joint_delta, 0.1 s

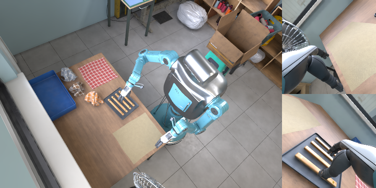R joints 7 50 -10 131 33 -75 31, 429 -294 62, -1 0 -100, 99 11 -1, 66, tips 15 6 125, 21 87 126, 4 87 125. L joints 13 4 -17 137 -7 -103 15, 422 162 89, 0 0 -100, -100 0 0, 96, tips 15 12 123, 21 -106 124, 4 -106 125. Torso joints 256. Base. Camera 948 261 1505, -39 -31 -87, -78 61 13

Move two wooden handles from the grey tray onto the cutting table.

R481496497481485535488501t500499500i500500500m500500500 B500500500
